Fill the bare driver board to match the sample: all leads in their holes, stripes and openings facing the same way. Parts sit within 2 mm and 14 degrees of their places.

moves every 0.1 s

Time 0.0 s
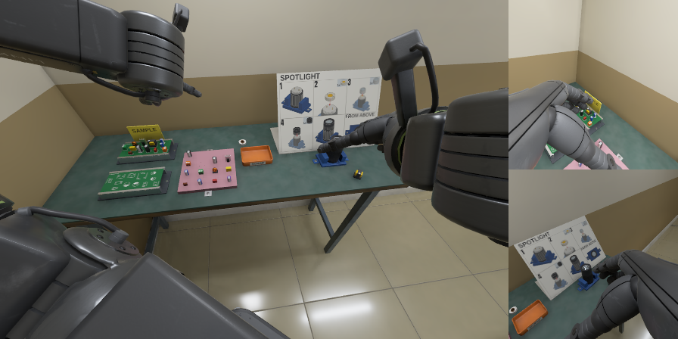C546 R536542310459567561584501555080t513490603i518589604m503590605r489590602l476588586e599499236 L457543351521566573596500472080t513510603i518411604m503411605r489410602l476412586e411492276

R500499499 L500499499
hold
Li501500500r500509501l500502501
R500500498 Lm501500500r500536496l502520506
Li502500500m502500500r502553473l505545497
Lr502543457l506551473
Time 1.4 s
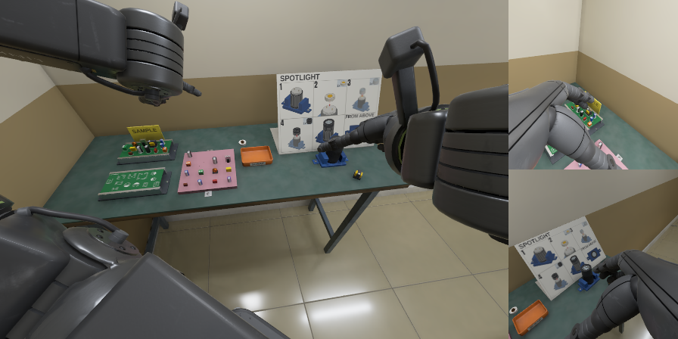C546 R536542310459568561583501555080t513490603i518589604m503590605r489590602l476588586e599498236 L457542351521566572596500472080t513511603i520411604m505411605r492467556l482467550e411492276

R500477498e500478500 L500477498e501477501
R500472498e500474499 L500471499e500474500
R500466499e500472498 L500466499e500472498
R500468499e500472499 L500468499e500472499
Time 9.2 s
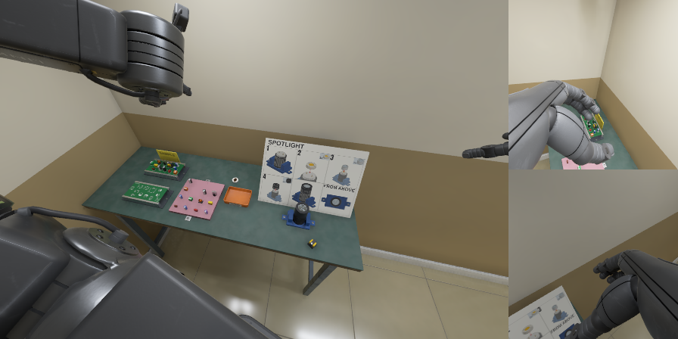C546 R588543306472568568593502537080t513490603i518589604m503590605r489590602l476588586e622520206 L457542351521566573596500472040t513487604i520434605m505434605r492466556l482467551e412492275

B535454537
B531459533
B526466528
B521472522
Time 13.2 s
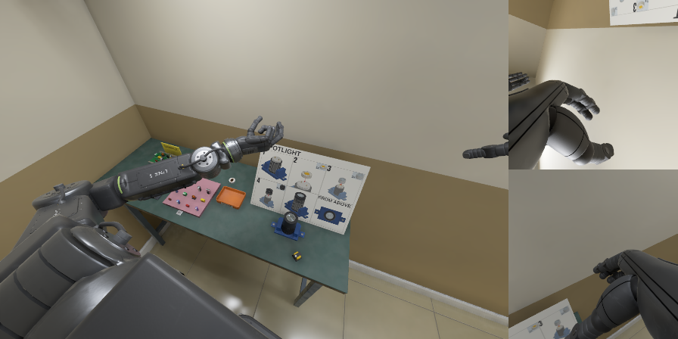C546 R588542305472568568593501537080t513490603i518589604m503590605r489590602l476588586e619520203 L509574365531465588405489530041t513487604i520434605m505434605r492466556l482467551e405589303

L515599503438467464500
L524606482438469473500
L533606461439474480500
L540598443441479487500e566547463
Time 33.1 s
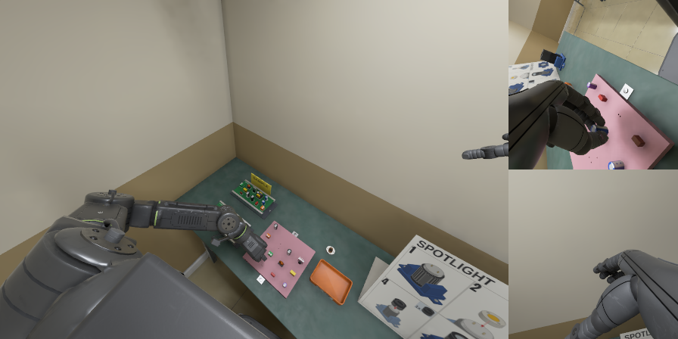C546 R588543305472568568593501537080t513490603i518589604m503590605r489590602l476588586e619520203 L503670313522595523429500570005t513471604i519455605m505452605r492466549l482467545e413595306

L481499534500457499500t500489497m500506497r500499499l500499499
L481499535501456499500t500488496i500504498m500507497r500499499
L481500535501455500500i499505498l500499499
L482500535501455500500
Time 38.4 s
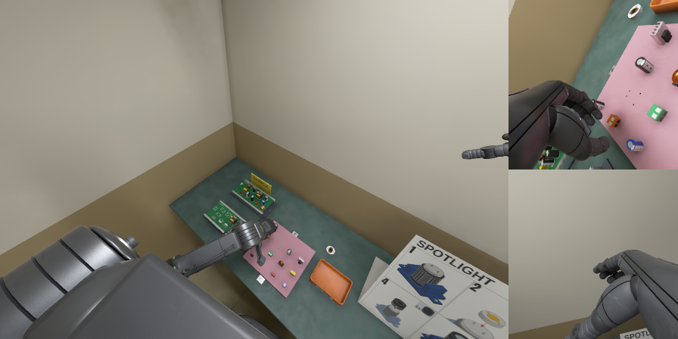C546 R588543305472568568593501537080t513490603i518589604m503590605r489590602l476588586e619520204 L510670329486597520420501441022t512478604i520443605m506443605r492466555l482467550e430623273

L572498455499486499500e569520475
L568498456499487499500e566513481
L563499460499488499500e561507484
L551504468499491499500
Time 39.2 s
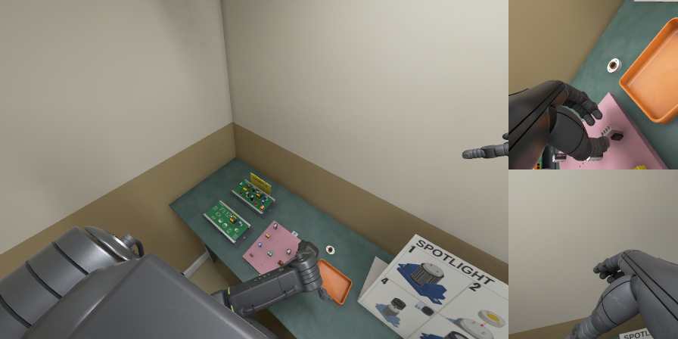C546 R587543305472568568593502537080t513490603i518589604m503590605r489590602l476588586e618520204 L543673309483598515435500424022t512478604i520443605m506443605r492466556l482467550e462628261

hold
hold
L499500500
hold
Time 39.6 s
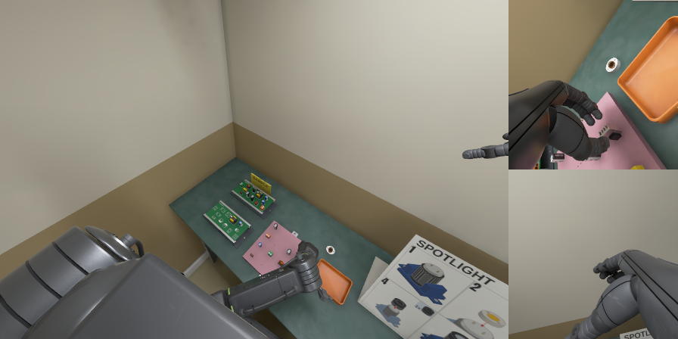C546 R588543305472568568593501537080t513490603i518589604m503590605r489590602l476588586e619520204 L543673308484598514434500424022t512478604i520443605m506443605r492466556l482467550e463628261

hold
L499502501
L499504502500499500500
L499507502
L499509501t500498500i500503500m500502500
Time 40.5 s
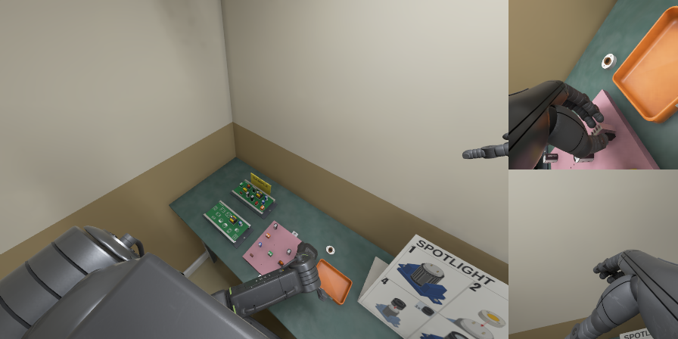C546 R588543305472568568593502537080t513490603i518589604m503590605r489590602l476588586e619520204 L543677309483598514435500424014t512475604i520448605m506447605r492466556l482467550e463628261

Li500505500m500505500
Lt500497500i500505500m500505500
Lt500497500i500506500m500505500
Lt501500500i500501500m499500500
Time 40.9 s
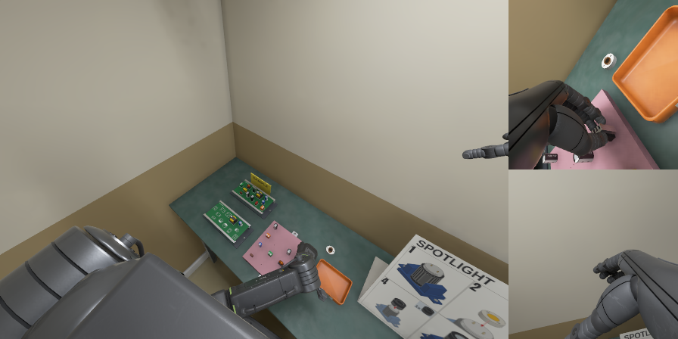C546 R588543305472568568593501537080t513490603i518589604m503590605r489590602l476588586e619520204 L543677309484598514435500424006t512473604i521454606m506453606r492466556l482467550e463628261

Lt501495498i499503498m499502498r500500499
Lt501489496i498505497m499504497r500500497l501500498
Lt501486495i498506497m500505497
Lt501488496
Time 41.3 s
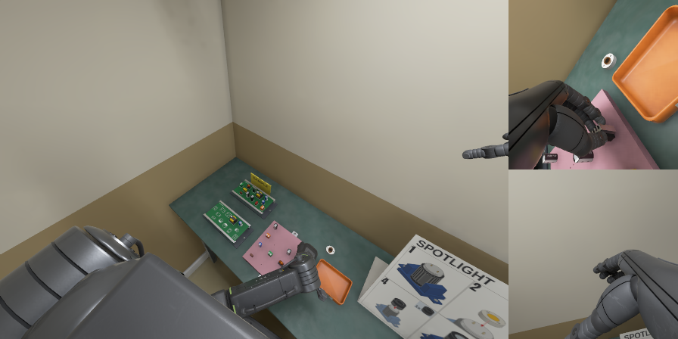C546 R588543305472568568593502537080t513490603i518589604m503590605r489590602l476588586e619520204 L543677309484598514435500424004t513471604i520454605m505454604r492466553l482467548e463628261

L498500500i499507497m500505498r500500498l501500498
Lr500500498
Lr500500498l500500498
hold
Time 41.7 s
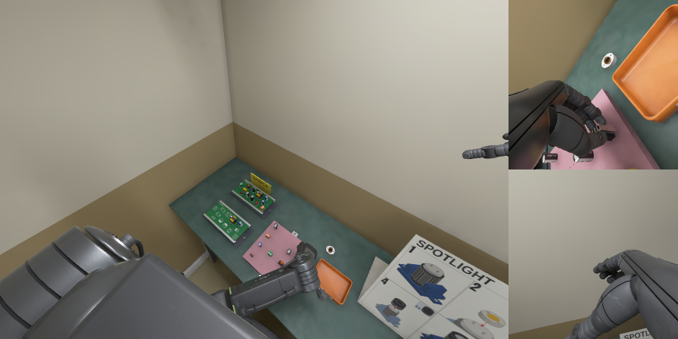C546 R588543305472568568593502537080t513490603i518589604m503590605r489590602l476588586e619520204 L543677309484598514435500424004t512471604i521455605m505454605r492466551l482467546e463628261

Li498506498r500500498l500500498
hold
hold
L498495499r500499498l500499499
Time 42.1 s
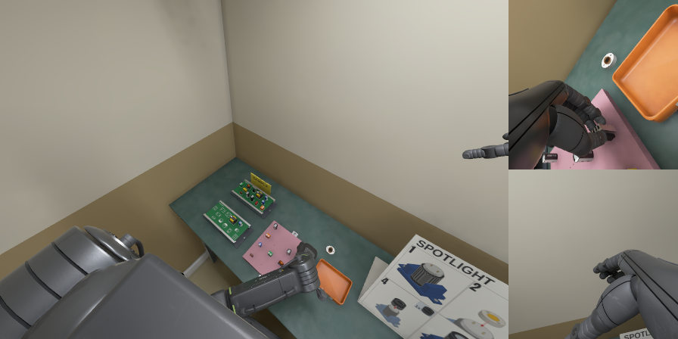C546 R588543305472568568593502537080t513490603i518589604m503590605r489590602l476588586e619520204 L543677309484598514435500424004t513471604i520454605m505454605r492467549l482467544e463628261

L498489499
L497479500
L495470502
L489463507
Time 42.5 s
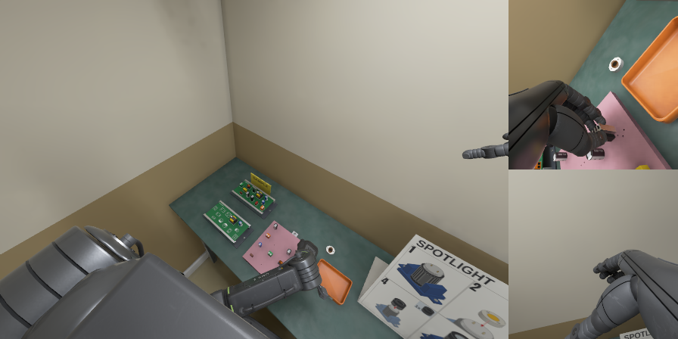C546 R588543305472568568593501537080t513490603i518589604m503590605r489590602l476588586e619520204 L542670310484598514435500424004t512471604i520454605m505454605r492466548l482466543e463628261

L480461513
L467466521
L456474529500499501500
L444485537e460498519
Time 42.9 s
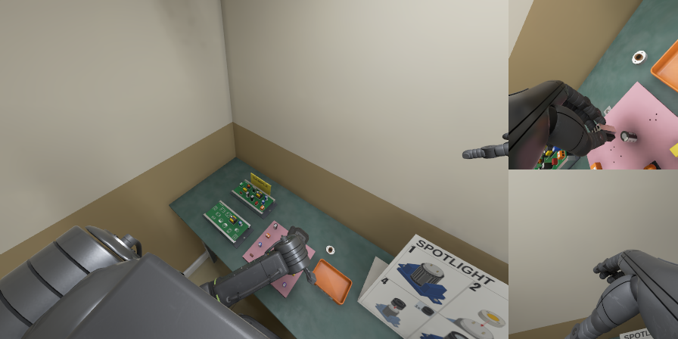C546 R587543305472568568593502537080t513490603i518589604m503590605r489590602l476588586e618520204 L532660317483598514435500424004t512471604i520454605m505454605r492466548l482466543e456629263

L437493542501498502500e453495521
L432497545
L430498546501498502500
L430499546
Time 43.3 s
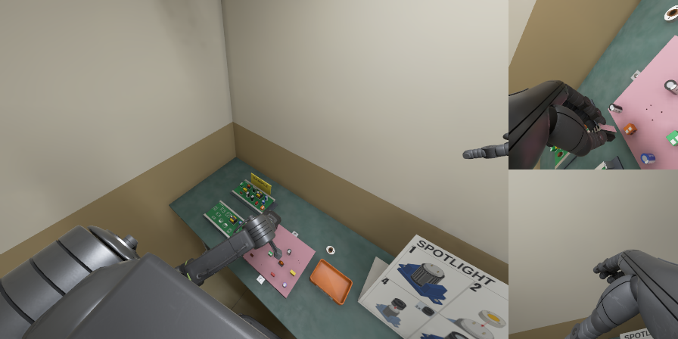C546 R588543305472568568593501537080t513490603i518589604m503590605r489590602l476588586e619520204 L510659331482597514437499423004t512471604i520454605m505454605r492466548l482466543e440626270

L430500546
L431500545501498501500
L432502544501498502500
L439508540
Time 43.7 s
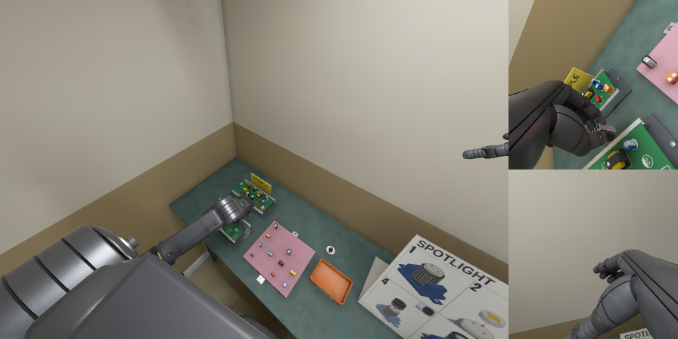C546 R588542305472568568593501537080t513490603i518589604m503590605r489590602l476588586e619520204 L490659344480597514438499422004t512471604i520454605m505454605r492466548l482466543e423620275

L447516535
L460524526501499501500
L471528518
L482526510
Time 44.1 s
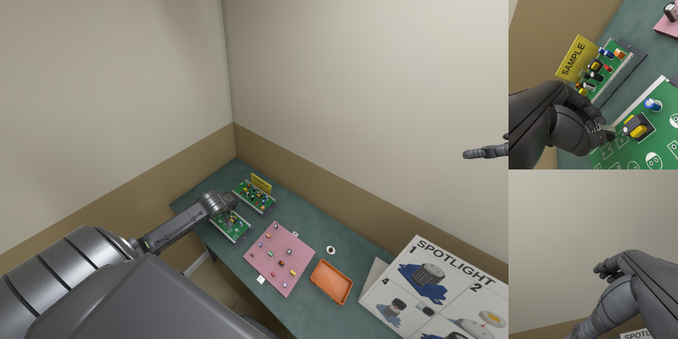C546 R588542305472568568593501537080t513490603i518589604m503590605r489590602l476588586e619520203 L474667355479597514439499421004t512471604i520454605m505454605r492466548l482466543e416615278

L491519504
hold
L499504499
hold
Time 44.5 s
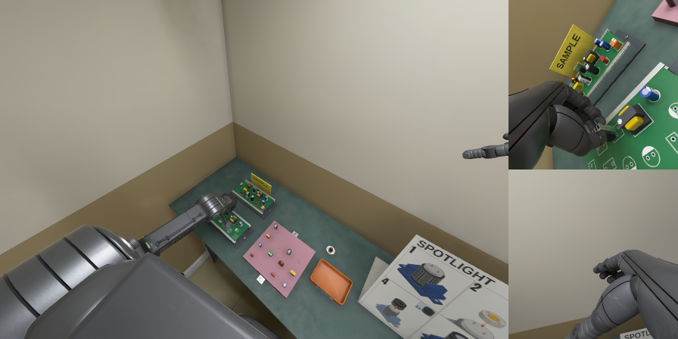C546 R588542305472568568593501537080t513490603i518589604m503590605r489590602l476588586e619520204 L472671356479597515439499421004t512471604i520454605m505454605r492466548l482466543e416615277

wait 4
L501499499
hold
hold
hold
L500500500500500499500
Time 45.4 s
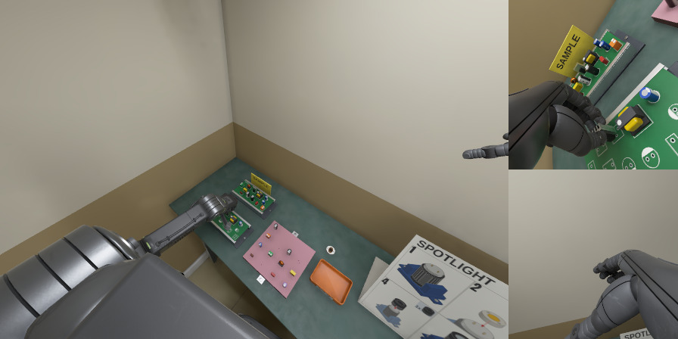C546 R588542305472568568593501537080t513490603i518589604m503590605r489590602l476588586e619520204 L473671356479597515439499421004t512471604i520454605m505454605r492466548l482466543e417615277

L500501500501501497500
L500501500502501496500
L500501500503501496500
L500502499502501497500
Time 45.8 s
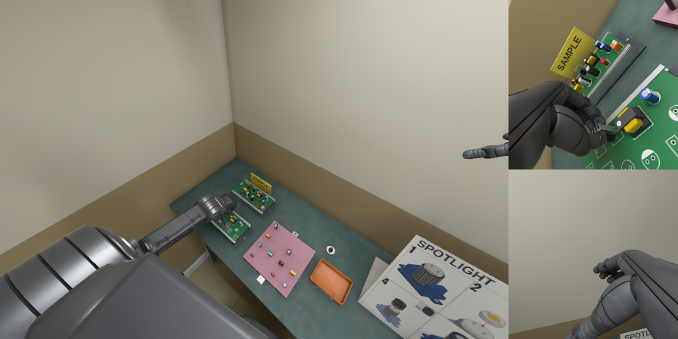C546 R588542305472568568593501537080t513490603i518589604m503590605r489590602l476588586e619520204 L473672356482597517438502422004t512471604i520454605m505454605r492466548l482466543e416615277

L500503499
L500504499
hold
L500502499
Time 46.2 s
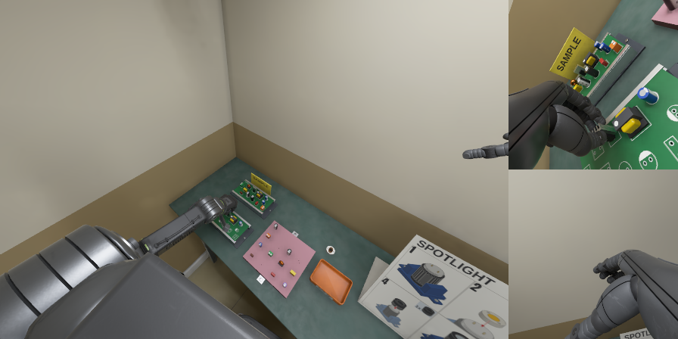C546 R588542305472568568593501537080t513490603i518589604m503590605r489590602l476588586e619520204 L473673356484597517438504422004t512471604i520454605m505454605r492466548l482466543e416615276

hold
hold
hold
hold
L500500500t500492498i499505498m500504498r500499500l500499500
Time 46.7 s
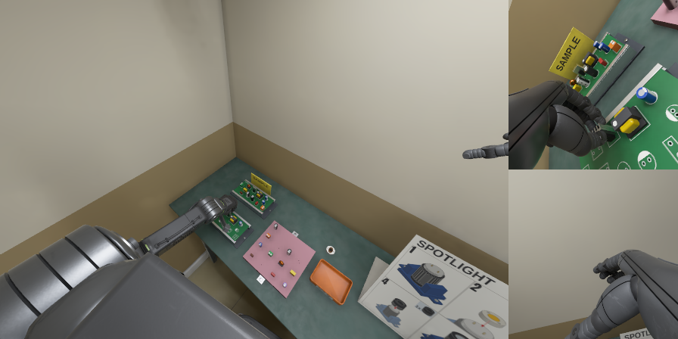C546 R588542305472568568593501537080t513490603i518589604m503590605r489590602l476588586e619520204 L473673356484597517438504422004t512471604i520454605m505454605r492466548l482466543e416615276

Lt500497499i499502499m500501499
Lt500501500i500499500m500499500r500501500l500501500
Lt500501500i500498500m500499500r500501500l500501500
Lt500502500i500498500m500498500
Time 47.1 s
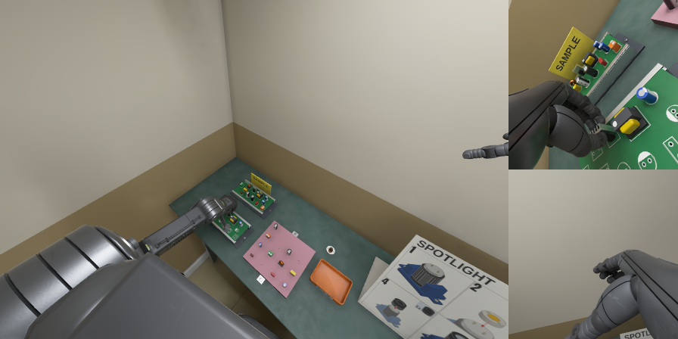C546 R588542305472568568593501537080t513490603i518589604m503590605r489590602l476588586e619520204 L473673356484597517438504422008t512473604i520453605m506452605r492466548l482466543e416615276

Lt500502500i500497500m500498500
L499500499t500504500i500496500m500496500
Lt501502500i500494500m500495500r500500502l501501502
Li500495500r500499504l501501504
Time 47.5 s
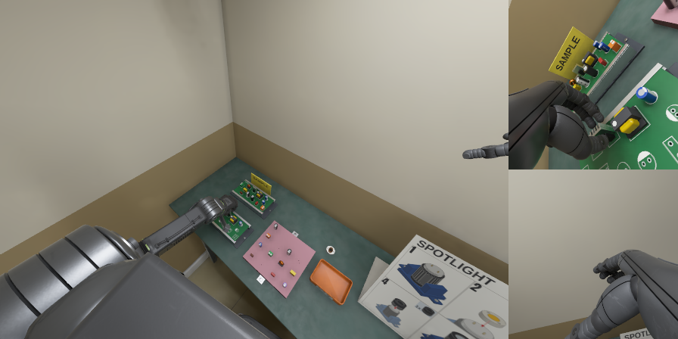C546 R588542305472568568593501537080t513490603i518589604m503590605r489590602l476588586e619520204 L473674356484597517438504422016t512476604i520447605m506447605r492466549l482467545e416615276

Lm500497500r500500504
hold
Lt500500501r499500502l500500501
L500498499l500500501
L500494499r500500502l500500502
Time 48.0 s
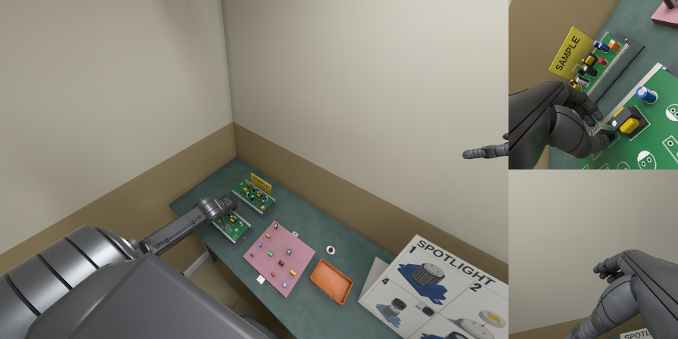C546 R588542305472568568593501537080t513490603i518589604m503590605r489590602l476588586e619520204 L473674356484597517438504422018t513476604i520445605m506445605r492466553l482467548e416615276

L502489497
L510484489r500500502
L521482478l500500501
L537486462499501500500
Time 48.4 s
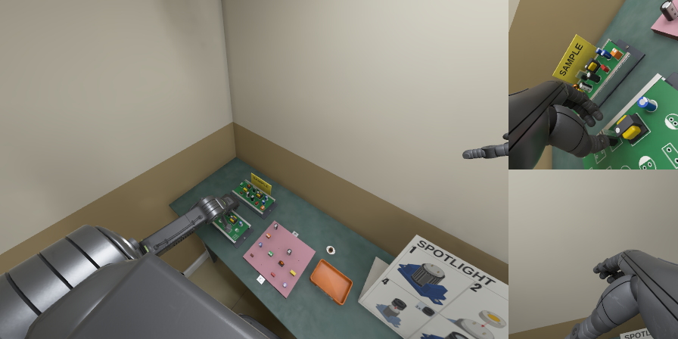C546 R588542305472568568593501537080t513490603i518589604m503590605r489590602l476588586e619520203 L476669353484597518438504422018t513476605i520445605m506445605r492466555l482467550e417616275

L550492449498501500500t500503500i500497500m500498500
L559496441498502500500t500504500i500496500m500496500
L564498437498502500500
L564502437498502500500
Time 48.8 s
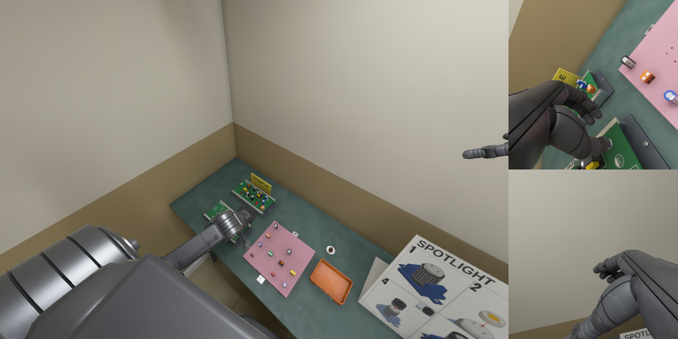C546 R588542305472568568593501537080t513490603i518589604m503590605r489590602l476588586e619520204 L491667338484597516436502423024t513479605i520442605m506442605r492466555l482467550e426622266

L562507439498501500500
L552514448498501500500e536510478
L540520460498501500500e523506492
L524521475e511503502
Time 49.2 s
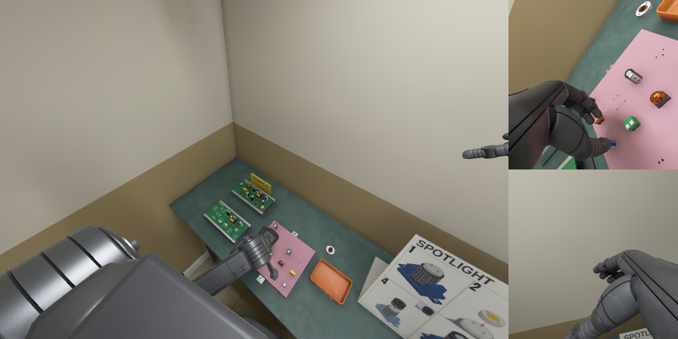C546 R588543305472568568593502537080t513490603i518589604m503590605r489590602l476588586e619520204 L512671318483598514435500424026t513480605i520441605m506441605r492466555l482467550e439627258

L511518488
L503510496
hold
hold
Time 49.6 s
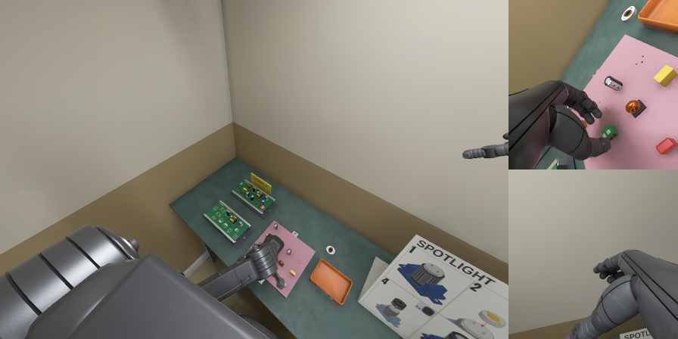C546 R588542305472568568593501537080t513490603i518589604m503590605r489590602l476588586e619520204 L516676315484598514435500424026t513480605i520441605m506441605r492466555l482467550e440627258

hold
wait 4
L498500500
hold
hold
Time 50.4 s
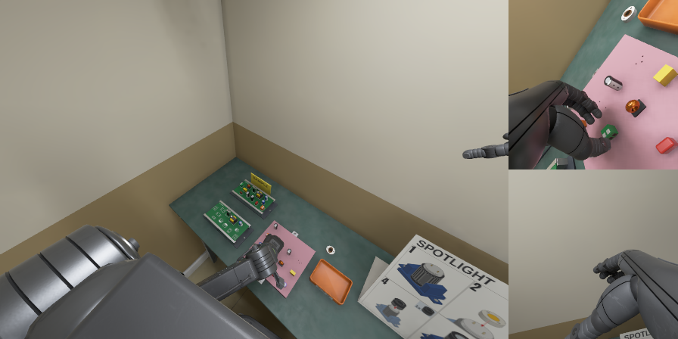C546 R588542305472568568593501537080t513490603i518589604m503590605r489590602l476588586e619520204 L516676315484598514435500424026t513480605i520441605m506441605r492466555l482467550e440627258

hold
L499502500
L500505500
L500509500
L500511499t500495500i500503500m500502500
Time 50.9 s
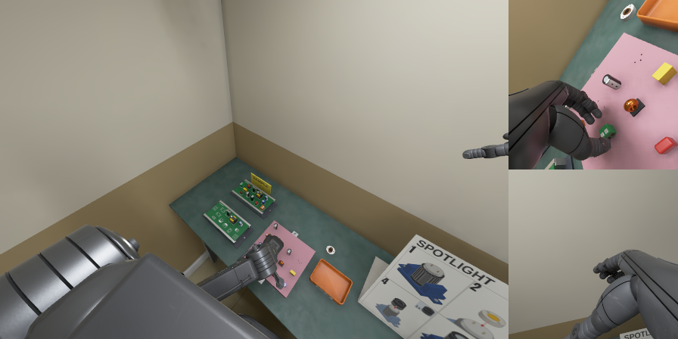C546 R588542305472568568593501537080t513490603i518589604m503590605r489590602l476588586e619520204 L516677315484598514435500424026t513480605i520441605m506441605r492466555l482467550e440627258

L499511499t500493500i500505500m500504500
L499508499i500505500m500504500
L498505500t500494500i500505500m500505500
Lt500495500i500505500m500505500
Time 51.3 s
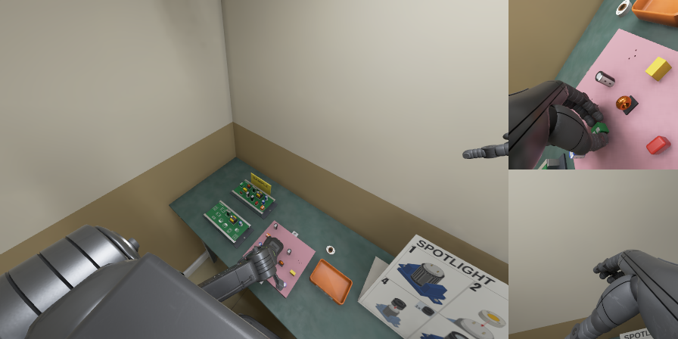C546 R588542305472568568593501537080t513490603i518589604m503590605r489590602l476588586e619520204 L516680315484598513435500424015t513474605i520446605m506445605r492466555l482467550e441627258

Lt500495500i500505500m500505500
Lt500499499i500502500m499505500
Lt500495498i499502499m499501499
Lt501490496i499504498m499502498r500500498l500499498
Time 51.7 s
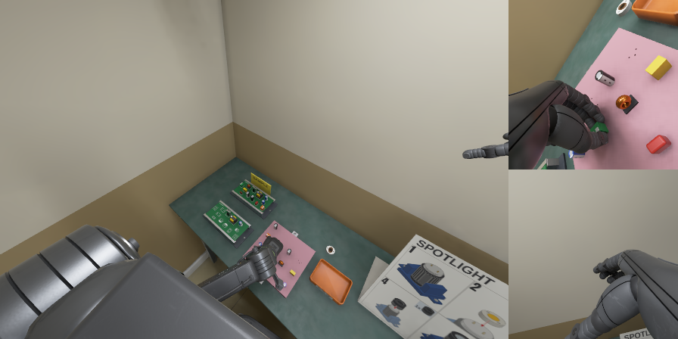C546 R588542305472568568593501537080t513490603i518589604m503590605r489590602l476588586e619520204 L516681315484598514435500424010t513472605i520450606m505450605r492466555l482467550e441627258

Lt501489497l501500498
Lt501491498r500500498l501500498
L499497499r500500498l501500498
L499493500t500492498r500500498
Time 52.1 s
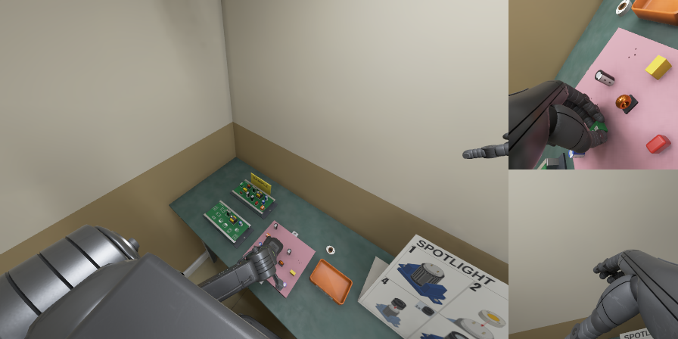C546 R588542305472568568593501537080t513490603i518589604m503590605r489590602l476588586e619520204 L516681315484598513435500424009t513470605i520449605m505449605r492466553l482467548e441627258

L499485500500501500500
L498475501m500503499r500500498l500500498
L494468504500505500500
L487466509500509499500
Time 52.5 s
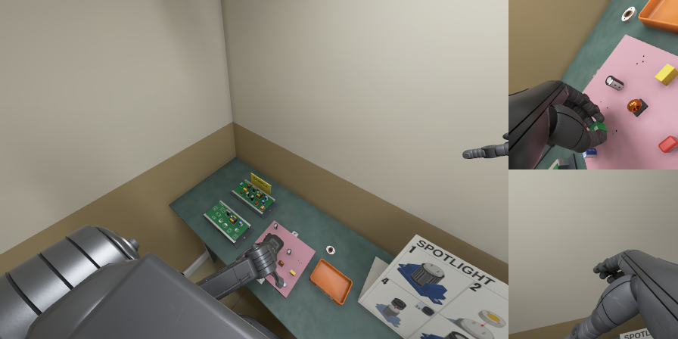C546 R588543305472568568593501537080t513490603i518589604m503590605r489590602l476588586e619520204 L515675316484598514434500425008t512470605i520449605m505448605r492466551l482467546e439627259

L477471517501517499500i499505499r500499498l500499499
L466481525501525499500
L456490533501533500500
L448496540501539499500
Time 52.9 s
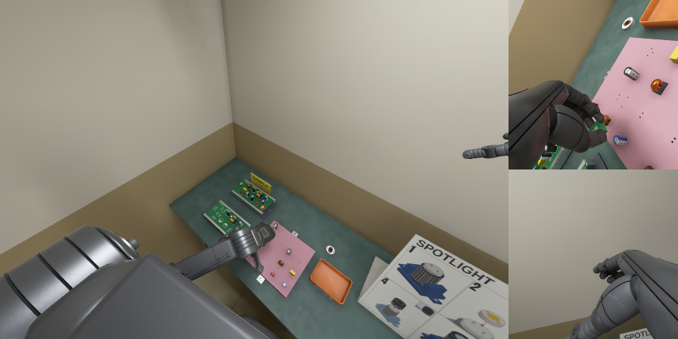C546 R588542305472567568593501537080t513490603i518589604m503590605r489590602l476588586e619520204 L506666323489598518417501444008t512470605i520449606m505448605r492465549l482466544e424621271

L445498543500541499500
L444498543500540498500
L446498542500538499500
L447498541500535499500
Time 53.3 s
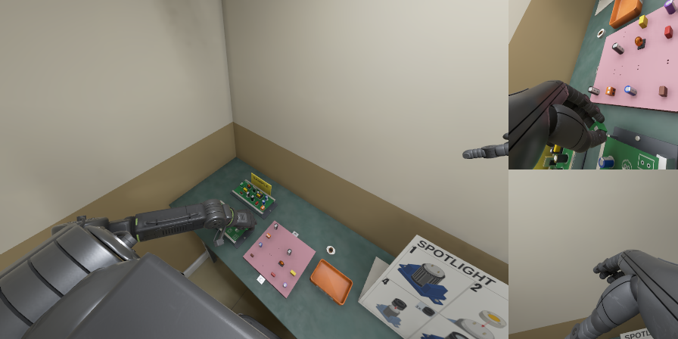C546 R588542305472568568593501537080t513490603i518589604m503590605r489590602l476588586e619520203 L492666334498598522401502483008t512470605i520450606m505448605r492465549l482466544e405597295

L449498541500532499500
L450498542500532498500
L449498543500536497500
L449499543500539497500
